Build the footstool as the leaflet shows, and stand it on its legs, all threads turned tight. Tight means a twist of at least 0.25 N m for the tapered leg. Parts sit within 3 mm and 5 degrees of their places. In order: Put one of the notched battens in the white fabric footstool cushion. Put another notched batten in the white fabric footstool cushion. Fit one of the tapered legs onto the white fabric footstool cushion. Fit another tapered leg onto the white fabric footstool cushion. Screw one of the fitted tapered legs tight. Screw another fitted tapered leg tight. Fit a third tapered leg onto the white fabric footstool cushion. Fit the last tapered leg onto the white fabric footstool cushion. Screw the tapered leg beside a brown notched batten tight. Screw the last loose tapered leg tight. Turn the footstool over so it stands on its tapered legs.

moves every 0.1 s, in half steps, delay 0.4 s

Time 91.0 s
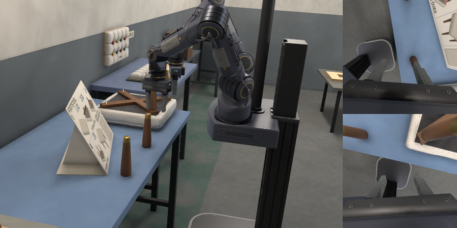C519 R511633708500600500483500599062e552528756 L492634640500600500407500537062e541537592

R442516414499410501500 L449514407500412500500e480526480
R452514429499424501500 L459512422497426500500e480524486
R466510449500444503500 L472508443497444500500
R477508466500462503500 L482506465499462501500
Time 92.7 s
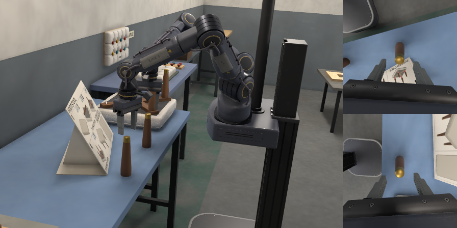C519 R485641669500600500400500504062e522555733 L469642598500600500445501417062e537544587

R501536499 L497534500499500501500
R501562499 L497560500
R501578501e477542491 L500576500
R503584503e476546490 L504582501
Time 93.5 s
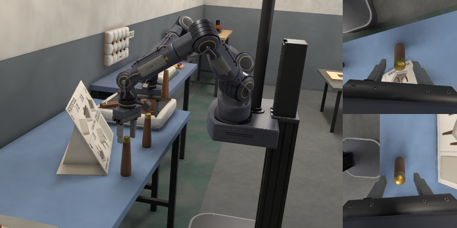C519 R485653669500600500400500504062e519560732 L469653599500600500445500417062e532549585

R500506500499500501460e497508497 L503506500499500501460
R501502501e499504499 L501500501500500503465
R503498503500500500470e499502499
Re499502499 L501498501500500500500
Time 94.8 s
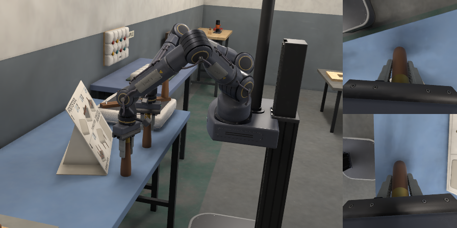C519 R485666669501600500400501504034e516568730 L469666599500600500444500417034e527556583

L503498500
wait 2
R503474503 L503482500
R501448501 L503464500
R496416501 L501440501
R490400501 L501428501
R473404504 L501434501e524474504
R460420506 L501452501
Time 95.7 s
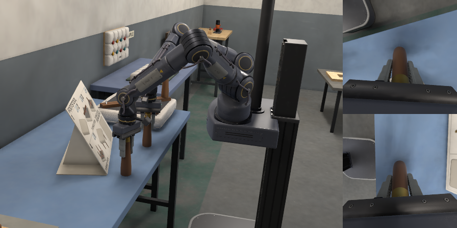C519 R485662670501600500400501504034e517565731 L469663599500600500444500417034e528554584

R455438506 L503474500
R462450504
R480472503
hold
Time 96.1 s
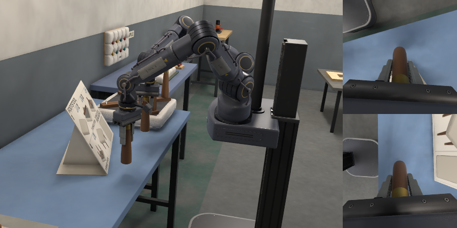C519 R481645670501600500400501504034e520559732 L469652599500600500444499417034e532549585

hold
hold
B501497500
B504487498
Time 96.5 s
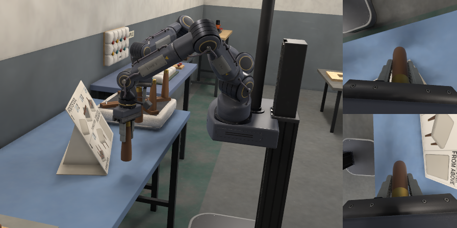C519 R474637670501600500400501504034e520558731 L469650598500600500444500417034e533548585

R501498504 B509473497
R500498508499502501500 B513459495
B517448494
B519442494
B519441494
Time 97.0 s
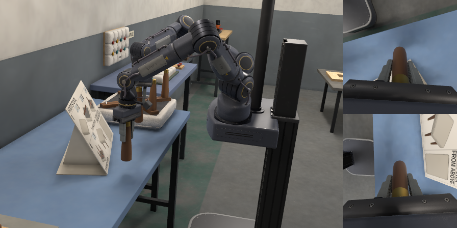C519 R474637672501600501400501504034e520558733 L469650600500600500444500417034e533548587

B518443494
B516451494
B513461495
B508474497
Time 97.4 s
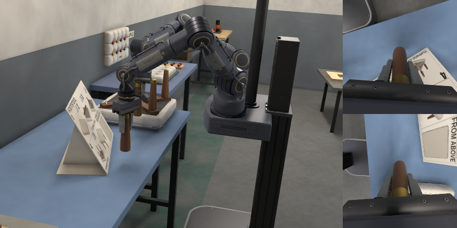C519 R471637695500600500400500506034e518558755 L465650624500600499443499418034e529548609

B503489499
hold
hold
R501498501
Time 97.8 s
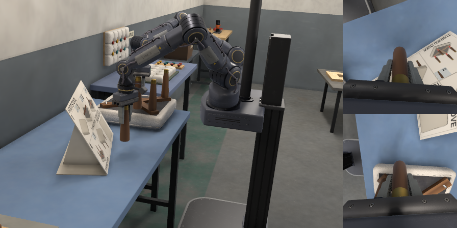C519 R469637721500600500400500508034e517558780 L461650649500600499442499419034e525548634

hold
hold
hold
hold
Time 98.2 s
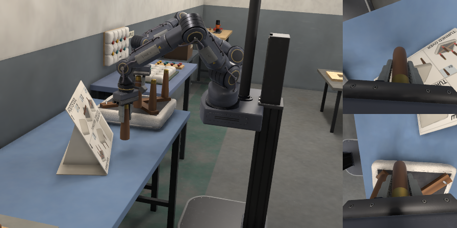C519 R469637721500600500400500508034e517558781 L462650650500600500442500419034e526548635

R501478504 L496492516500490500500
R500460514500496500500 L487488535500476500500
R493448535500490500500 L477480562500460500500
R486450559500482500500 L467476583500446500500
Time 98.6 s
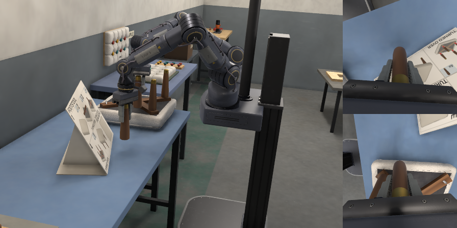C519 R469637722500600500400500508034e517558781 L461650650500600500441500419034e525548635

R479460586500474500500 L459470603500432500500
R474476605500470500500 L456468612500424500500
R470494612500468500500 L456466614499422501500
R469504613501466501500 L456466617499420501500e449508565
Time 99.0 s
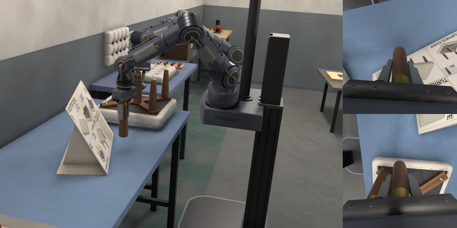C519 R468631725500600500400500505034e519555783 L459648657500600500455500411034e522547638

R470510612501466501500 L457470613501420501500
R471510610500464500500e503522562 L457472613501418501500
R470510612500462500500e501528558 L460476616501414501500
R469510613500460500500 L461476623500410500500
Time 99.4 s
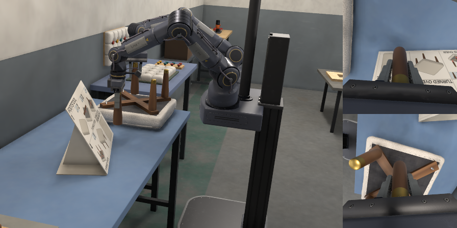C519 R463625744500600500401500485034e521554796 L449642679500600500505500400034e512546650

R469508613501456501500 L464482623500406500500
R467506609501454501500 L466484619499404501500
R464504612501450501500 L467488620500398503500
R464504609500448500500 L470492620500398503500
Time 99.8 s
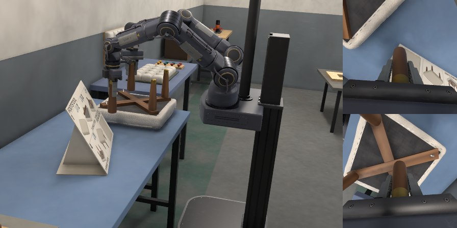C519 R456628767500600500408500460034e521557809 L440637702500600500558500419034e503549665

R469506599500450500500 L474494607501408501500
R471508585500456500500 L480494590501422501500
R481510561501468501500 L486494565500442503500
R490512535501480501500 L491498542499462501500
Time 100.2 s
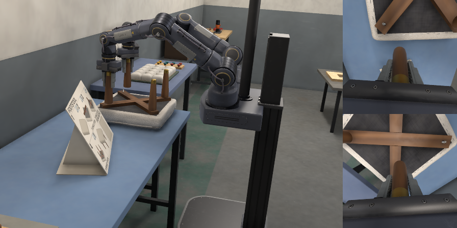C519 R448630790500600500426500433034e522563817 L432634727501600500597499474034e496554686

R496508516 L497498520500480500500
hold
hold
hold
